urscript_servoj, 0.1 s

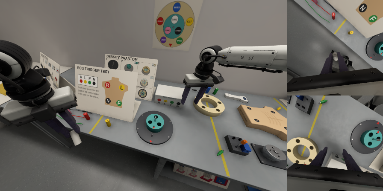R joints 112 38 -121 80 -69 77 33, 542 -261 128, 0 1 -100, -4 100 1, 66. L joints 131 64 -118 130 -70 87 -87, 330 260 187, 0 0 -100, 53 -85 0, 20. Torso joints 397. Base. Head 0 41. Camera 154 0 514, 75 0 -66, 0 -100 0
servoj([1.9513, 0.6606, -2.1058, 1.3956, -1.2098, 1.3433, 0.5767]) # right
rq_move(124) # right
servoj([2.2927, 1.1249, -2.0562, 2.2687, -1.2270, 1.5225, -1.5216]) # left
rq_move(215) # left
set_torso([0.397])
set_base([0.000, 0.000, 0.0000])
set_head([0.0001, 0.7197])

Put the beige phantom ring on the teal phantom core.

servoj([1.9133, 0.6898, -2.0899, 1.2536, -1.2242, 1.3861, 0.2952]) # right
rq_move(238) # left
set_base([0.000, 0.000, 0.0002])
set_head([-0.0021, 0.7214])
